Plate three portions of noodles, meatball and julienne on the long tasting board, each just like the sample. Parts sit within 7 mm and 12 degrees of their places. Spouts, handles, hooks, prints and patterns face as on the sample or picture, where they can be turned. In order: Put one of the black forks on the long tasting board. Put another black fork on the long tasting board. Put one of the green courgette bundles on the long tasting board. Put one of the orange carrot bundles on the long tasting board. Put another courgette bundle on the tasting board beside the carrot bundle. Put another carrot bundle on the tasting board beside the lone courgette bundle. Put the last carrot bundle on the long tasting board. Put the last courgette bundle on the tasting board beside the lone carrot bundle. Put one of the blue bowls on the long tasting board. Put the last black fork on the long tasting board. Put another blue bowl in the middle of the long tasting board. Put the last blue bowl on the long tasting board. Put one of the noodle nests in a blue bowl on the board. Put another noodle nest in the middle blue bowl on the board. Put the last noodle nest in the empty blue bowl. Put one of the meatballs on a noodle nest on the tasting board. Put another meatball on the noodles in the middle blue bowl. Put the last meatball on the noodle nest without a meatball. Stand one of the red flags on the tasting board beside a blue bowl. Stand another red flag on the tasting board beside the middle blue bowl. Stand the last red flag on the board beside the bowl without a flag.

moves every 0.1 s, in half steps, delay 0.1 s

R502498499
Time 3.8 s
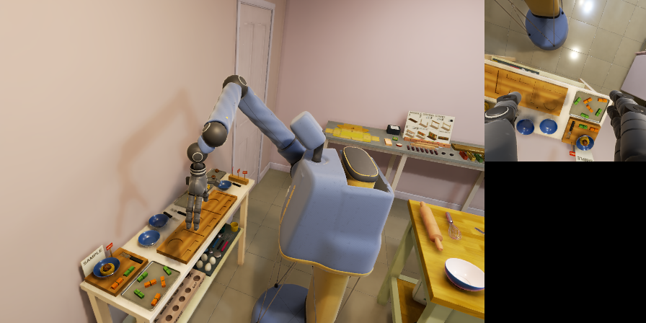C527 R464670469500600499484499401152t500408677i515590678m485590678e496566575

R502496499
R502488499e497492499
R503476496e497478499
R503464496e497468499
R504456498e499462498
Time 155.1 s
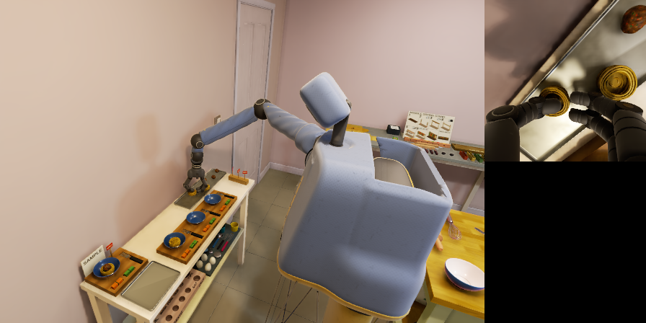C527 R435743612492600498595508529012t500482659i515517660m485516660e537605627

Rt500505500i500495500m500496500
Rt500506500m500495500
Ri500495500m500495500
Rt500504500i500495500m500495500
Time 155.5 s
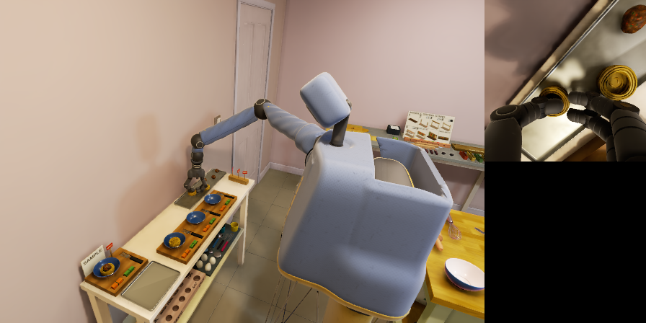C527 R435742612492600498595508529003t500487659i515512660m485512660e537605627

Rt500499500i500498500m500495500
Rt500500499i500499499m500499500
Rt500502497i500498497m500499498
Rt500504497i500498498
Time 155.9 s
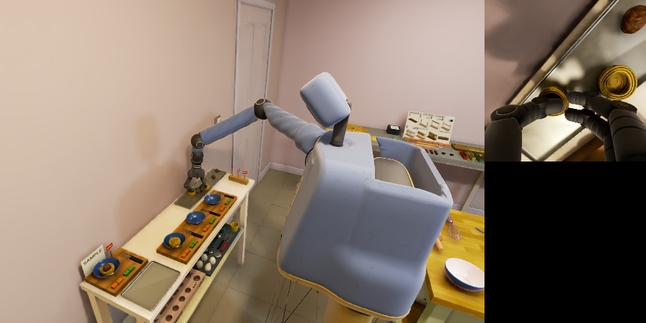C527 R435742612492600498595508529002t500486658i515511660m485511660e537605627

Rt500504498i500497499m500498499
hold
hold
hold
R502498499m500498498
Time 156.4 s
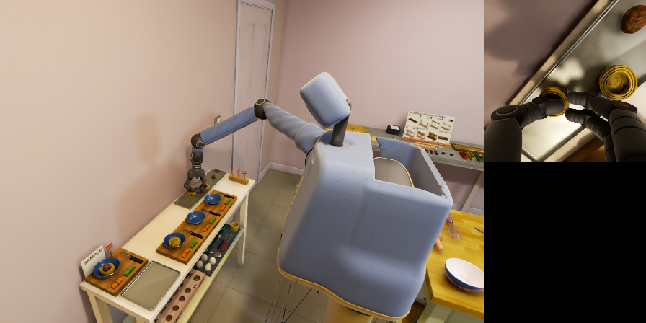C527 R435742612492600498595508529002t500487658i515511660m485511660e537605627

hold
hold
hold
R503478496
R504456491
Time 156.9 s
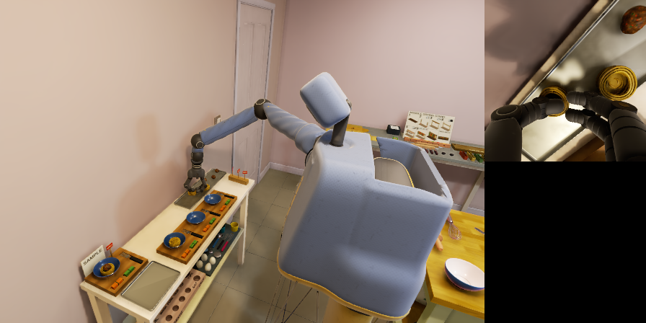C527 R435742613492600498595508529002t500487658i515511660m485511659e538605627

R510438463501500497500
R518434427502500492500e488464490
R524446396503500489500e469464480
R527466377504500486500
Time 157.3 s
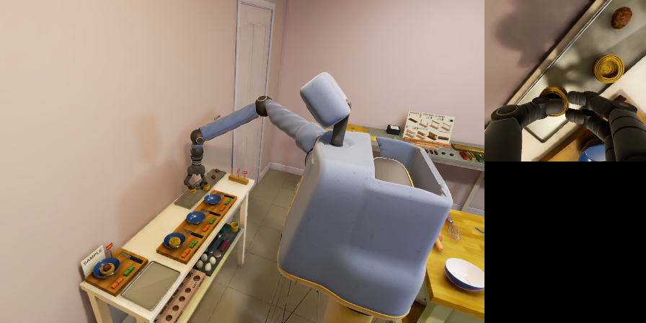C527 R437730603494600499595506529001t500487658i515511661m485511659e537597626

R531482370504500486500
R531492368503500485500
R532496369503500485500
R531498368503500485500e424498452
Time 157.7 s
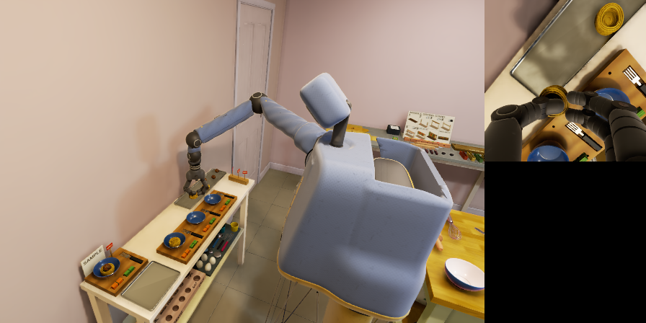C527 R443727576504600502596496529001t500487658i515511661m485511659e525595619

R531500368503500485500e422498447
R530502373502500487500e426504446
R526506391503500489500
R522506414502500490500
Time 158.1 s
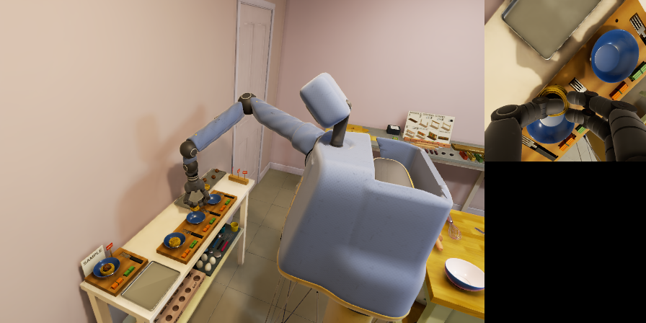C527 R450728549513599505595487529001t500487658i515511661m485511659e509595608

R513512448m500498500
R508518477t500502499i500498499
R503514494499500498500
R503506496
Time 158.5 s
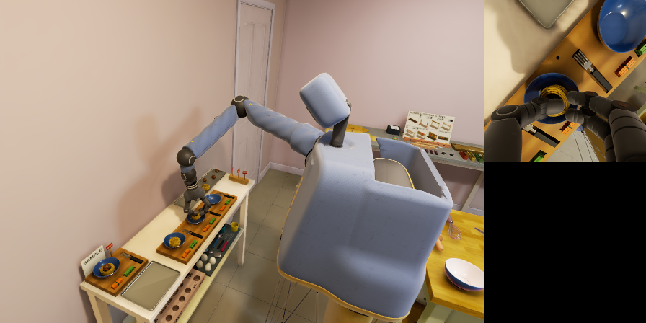C527 R452731540516599505594483529001t500487658i515511661m485511660e504598604

hold
R501498497
hold
hold
R500506496
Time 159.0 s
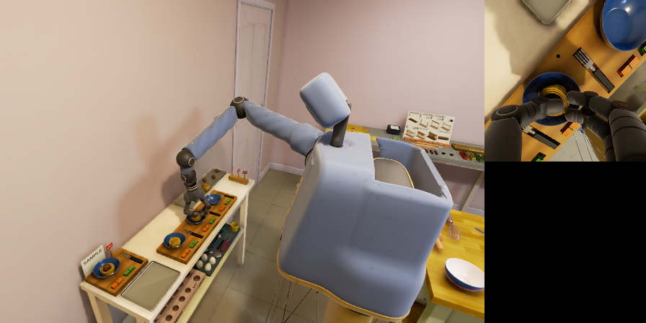C527 R452732540517598505594483529001t500487659i515511661m485511660e504598604

R499514494
R501516493
R500512496m500499499
Rt500501500i500499500
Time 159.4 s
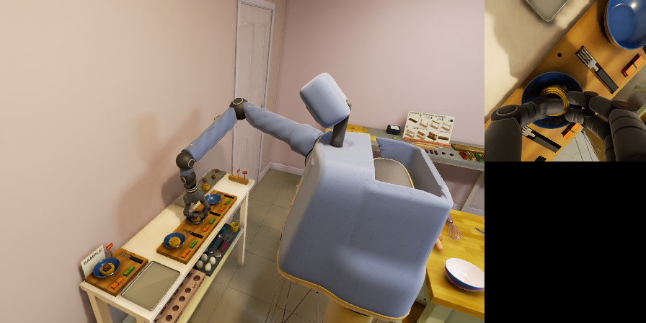C527 R451735539517598505594482529001t500487659i515511661m485511660e503600603

Rt500499500i500501500m500501500
Rt500497500i500502500m500502500
Rt500496500i500504500m500504500
Rt500498500
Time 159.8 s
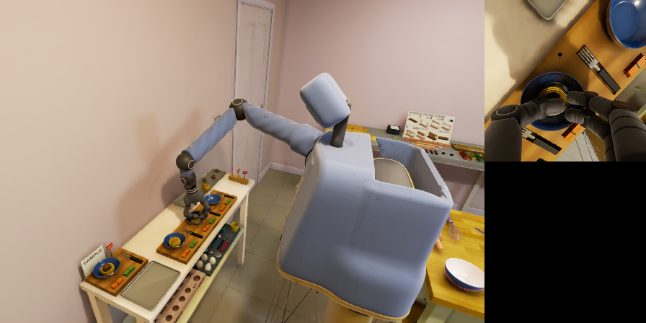C527 R451736539517598505594483529004t500485659i515512661m485512660e503601604

hold
hold
Ri500500499
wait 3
R502478499
R502460508501500502500
